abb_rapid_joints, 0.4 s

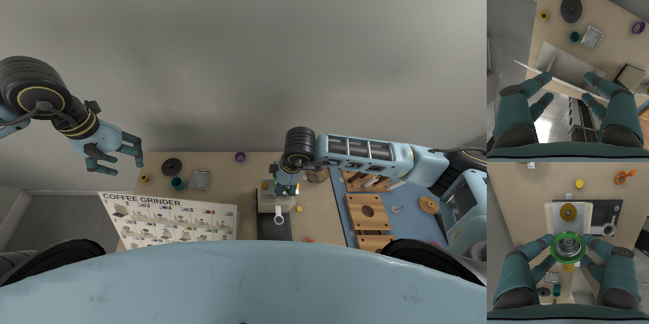R joints 56 47 -85 125 -121 88 78, 336 -126 970, 1 -1 -100, -100 0 -1, 37, tips 19 -26 131, 19 27 130, -19 26 130, -19 -27 131. L joints 98 88 -95 137 -88 92 -21, 332 298 1125, 0 0 -100, 35 -94 0, 44, tips 19 30 131, 19 -30 131, -19 -31 131, -19 30 131. Torso joints 844. Base. Head 0 62. Camera 117 1 1525, 47 0 -88, 0 -100 0
T_ROB_R: MoveAbsJ [56.4,46.7,-84.7,125.4,-120.7,87.7,78.3], vmax, fine, tool0;
T_ROB_R: g_MoveTo 37.5;
T_ROB_R: Set_thumb [18.5,-26.5,130.9];
T_ROB_R: Set_index [18.6,27.2,130.3];
T_ROB_R: Set_middle [-18.6,26.4,130.4];
T_ROB_R: Set_ring [-18.6,-26.7,130.8];
T_ROB_L: MoveAbsJ [97.8,87.7,-94.7,136.9,-87.6,91.8,-20.5], vmax, fine, tool0;
T_ROB_L: g_MoveTo 44.5;
T_ROB_L: Set_thumb [18.9,30.4,130.8];
T_ROB_L: Set_index [18.6,-30.3,130.9];
T_ROB_L: Set_middle [-18.6,-30.9,131.0];
T_ROB_L: Set_ring [-18.6,30.3,130.9];
Set_torso [843.9];
Set_base [0.0,0.0,0.0];
Set_head [-0.1,61.9];

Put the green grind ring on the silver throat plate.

T_ROB_R: MoveAbsJ [55.5,46.4,-85.5,124.3,-122.0,86.6,77.9], vmax, fine, tool0;
T_ROB_R: g_MoveTo 22.5;
T_ROB_R: Set_thumb [18.3,-23.4,130.5];
T_ROB_R: Set_index [19.6,22.9,129.4];
T_ROB_R: Set_middle [-17.6,22.3,129.6];
T_ROB_R: Set_ring [-17.6,-22.4,129.6];
T_ROB_L: g_MoveTo 44.9;
T_ROB_L: Set_thumb [18.9,30.6,130.8];
T_ROB_L: Set_index [18.6,-30.5,130.9];
T_ROB_L: Set_middle [-18.6,-31.4,131.2];
T_ROB_L: Set_ring [-18.6,31.2,130.9];
Set_base [-0.2,0.3,0.0];
